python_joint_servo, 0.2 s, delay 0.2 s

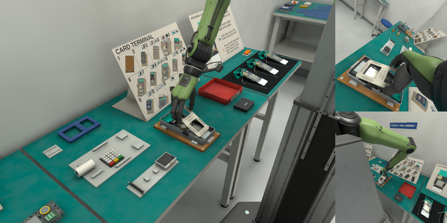R joints -57 56 101 -6 50, 195 -404 899, -1 0 -100, 99 13 -1, 65, tips 15 6 124, 24 87 125, 6 85 125, -10 41 65. Torso joints 911. Base. Camera 791 93 1443, -59 -57 -57, -70 71 0
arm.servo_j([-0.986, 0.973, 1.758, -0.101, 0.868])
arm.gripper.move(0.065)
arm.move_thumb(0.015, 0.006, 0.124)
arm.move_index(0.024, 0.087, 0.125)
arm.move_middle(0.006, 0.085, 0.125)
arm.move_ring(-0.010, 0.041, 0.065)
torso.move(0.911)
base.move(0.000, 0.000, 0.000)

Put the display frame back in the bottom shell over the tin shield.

arm.servo_j([-0.987, 0.974, 1.757, -0.099, 0.869])
arm.gripper.move(0.050)
arm.move_thumb(0.016, 0.010, 0.124)
arm.move_index(0.023, 0.084, 0.125)
torso.move(0.909)
